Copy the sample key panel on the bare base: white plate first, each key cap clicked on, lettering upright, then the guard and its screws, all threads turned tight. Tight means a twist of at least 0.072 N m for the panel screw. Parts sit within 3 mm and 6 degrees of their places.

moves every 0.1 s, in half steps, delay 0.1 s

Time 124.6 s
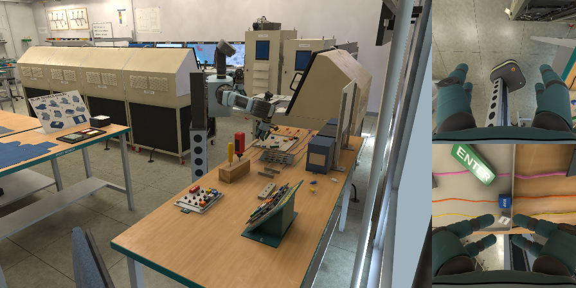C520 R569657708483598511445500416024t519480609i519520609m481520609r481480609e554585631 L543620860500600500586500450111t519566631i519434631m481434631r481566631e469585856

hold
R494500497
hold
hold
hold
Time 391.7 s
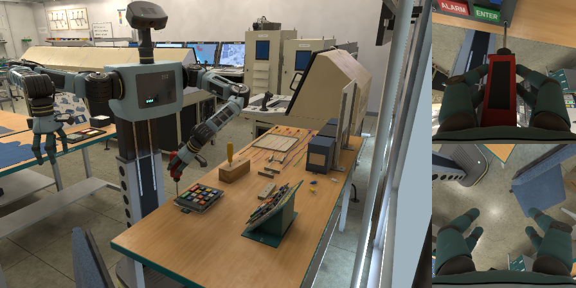C520 R363583475501600500507500400078t519453631i519547631m481547631r481453631e316525535 L452625536442578525463503407035t519523628i519472631m481474630r481523630e522559584

L498516504
hold
L500516506
hold
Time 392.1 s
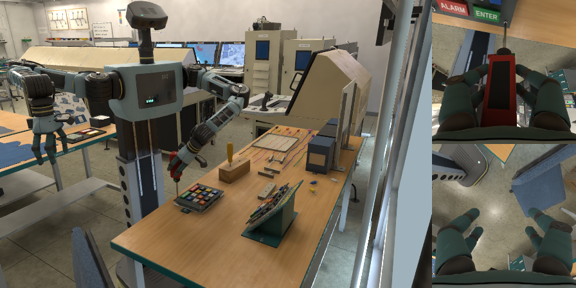C520 R363583475501600500507500400078t519453631i519547631m481547631r481453631e316525535 L452626536442578525464503407035t519522628i519471631m481475630r481523630e522559584

hold
hold
hold
hold
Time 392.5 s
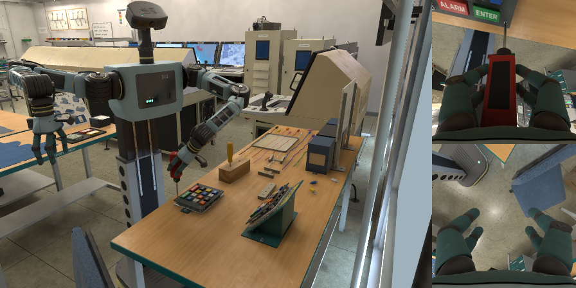C520 R364583475501600500507500400078t519453631i519547631m481547631r481453631e316525535 L452626536442578524465503406035t519522628i519471631m481474630r481523630e523559585

hold
hold
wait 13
L501508504500500500500
L501502504500496500500e503494500
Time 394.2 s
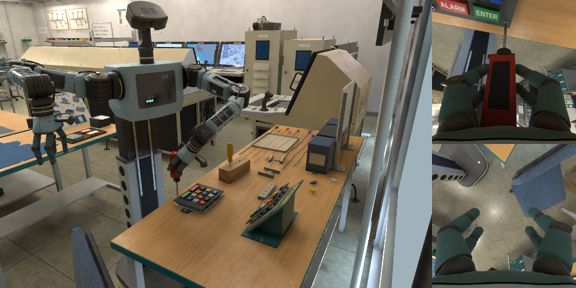C520 R363583475501600500507500400078t519453631i519547631m481547631r481453631e316525535 L452626536442578524464503407035t519522628i519471631m481474630r481523630e523559585

L501496504500494500500
L498492504500494500500
L498490504
L498488504
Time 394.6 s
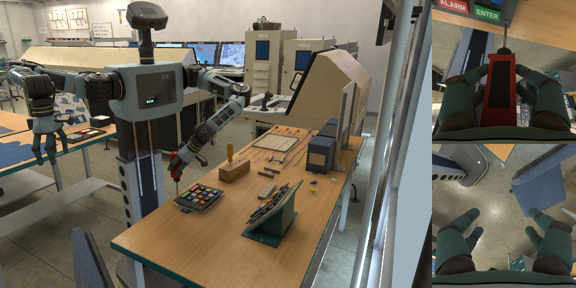C520 R364583475501600500507500400078t519453631i519547631m481547631r481453631e316525535 L452625536441578522468503405035t519523628i519472631m481474630r481523630e524558585

L501488504
hold
L500494503
hold
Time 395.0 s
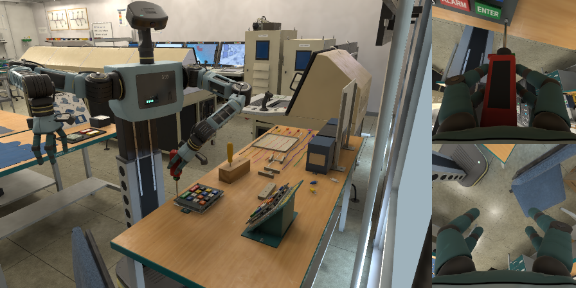C520 R364583475501600500507500400078t519453631i519547631m481547631r481453631e316525536 L452624537441578522468503405035t519523628i519472631m481474630r481523630e524557586

hold
hold
L501486501
L501474501499502501500
L503472500499506501500
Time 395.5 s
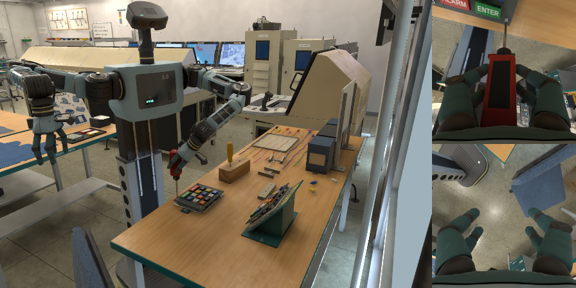C520 R364583475501600500507500400078t519453631i519547631m481547631r481453631e316525535 L452623537441578522468503405035t519523628i519472631m481474630r481523630e524557586

L501478501499510501500
L501488501500510500500
hold
hold
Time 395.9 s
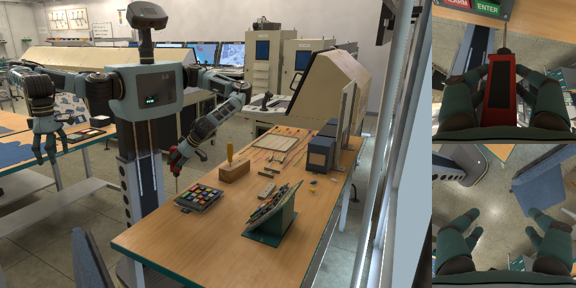C520 R364583475501600500507500400078t519453631i519547631m481547631r481453631e316525535 L452619536442578524464502407035t519523628i519472631m481474630r481523630e524555585

hold
L500508503
L500518503
L498524504
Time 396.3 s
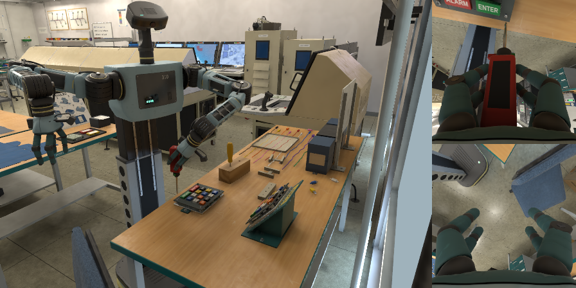C520 R364583475501600500507500400078t519453631i519547631m481547631r481453631e316525535 L452619536442578525463502407035t519523628i519472631m481474630r481523630e524555585

L500524503499498499500
L500518503
L500514503
L500510503500500500500
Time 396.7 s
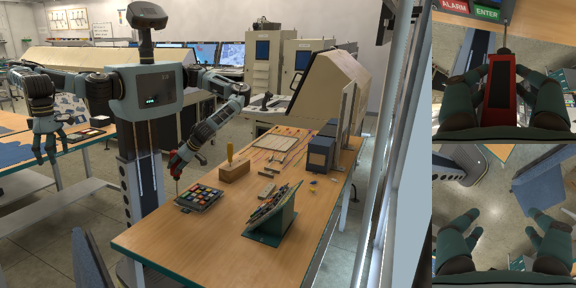C520 R364583475501600500507500400078t519453631i519547631m481547631r481453631e316525535 L452624536442578525463502407035t519523628i519472631m481474630r481523630e523558584

L500510503
L500512503
L500514503
hold
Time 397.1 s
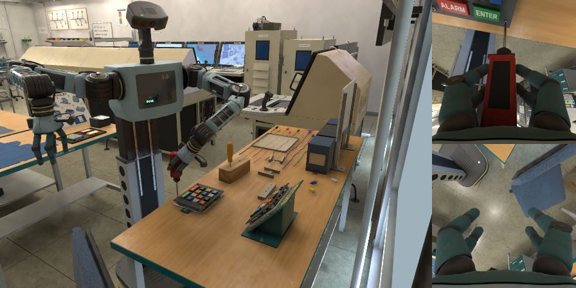C520 R364583475501600500507500400078t519453631i519547631m481547631r481453631e316525535 L452625536442578525463503407035t519523628i519472631m481474630r481523630e523558584

L501514504
hold
hold
Lt499474490i500547475r500460478
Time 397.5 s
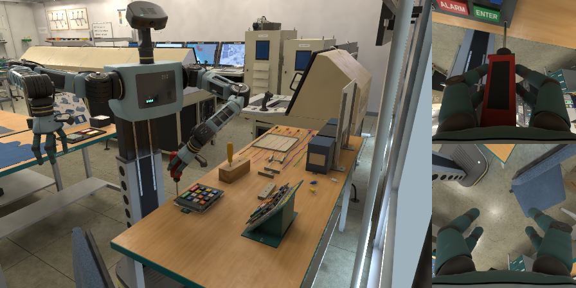C520 R363583475501600500507500400078t519453631i519547631m481547631r481453631e316525535 L452625536442578524465503406035t519522628i519471631m481474630r481523630e523558584

hold
hold
L500514503
hold
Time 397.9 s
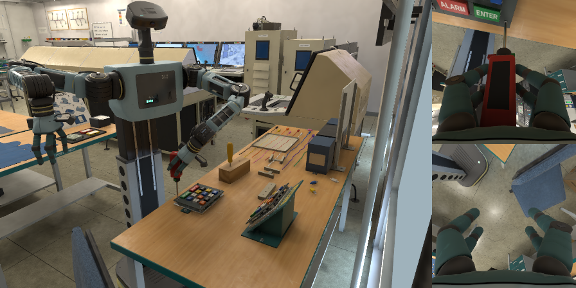C520 R363583475501600500507500400078t519453631i519547631m481547631r481453631e316525535 L452625536442578524465503407035t519522628i519471631m481474630r481523630e523558584

hold
hold
hold
hold
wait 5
